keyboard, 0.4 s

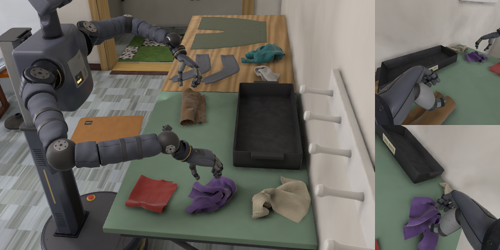R 8 907 1060, 9 99 7, 96 -10 28, 44, tips 14 18 125, 21 76 125, 4 77 126, -13 77 122, -28 79 109. L -52 837 1594, -17 82 -55, -91 9 40, 42, tips 15 -18 125, 21 -76 126, 4 -76 126, -13 -76 122, -27 -78 109. Base. Camera 1019, -3 55 83, 100 6 0

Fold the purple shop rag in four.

R> d4 f25 w5 k1 q17 j1
